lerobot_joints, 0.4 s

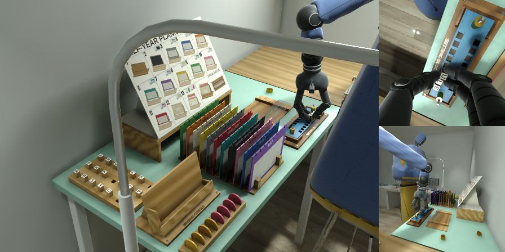R joints 98 71 -128 126 -71 -13 118, 453 -481 56, -12 -8 -99, 90 40 -15, 6, tips 0 -15 176, 15 14 177, -15 15 178. Torso joints 821. Base. Camera -74 765 856, 56 -61 -56, -74 -67 0
{"j1.pos": 97.6, "j2.pos": 71.4, "j3.pos": -128.4, "j4.pos": 125.6, "j5.pos": -70.9, "j6.pos": -13.1, "j7.pos": 117.6, "grip.pos": 4, "thumb_x.pos": 0.0, "thumb_y.pos": -14.7, "thumb_z.pos": 176.0, "index_x.pos": 15.2, "index_y.pos": 13.7, "index_z.pos": 177.0, "middle_x.pos": -15.2, "middle_y.pos": 14.6, "middle_z.pos": 177.7, "t1.pos": 820.8, "forward.pos": 0.0, "left.pos": 0.0, "turn_left.pos": 0.0}

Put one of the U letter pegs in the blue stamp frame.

{"j1.pos": 97.6, "j2.pos": 71.4, "j3.pos": -128.4, "j4.pos": 125.5, "j5.pos": -70.9, "j6.pos": -13.1, "j7.pos": 117.6, "grip.pos": 7, "thumb_x.pos": 0.0, "thumb_y.pos": -17.5, "thumb_z.pos": 176.1, "index_x.pos": 15.2, "index_y.pos": 16.7, "index_z.pos": 177.0, "middle_x.pos": -15.2, "middle_y.pos": 17.6, "middle_z.pos": 178.0, "t1.pos": 820.8, "forward.pos": 0.1, "left.pos": 0.0, "turn_left.pos": 0.0}
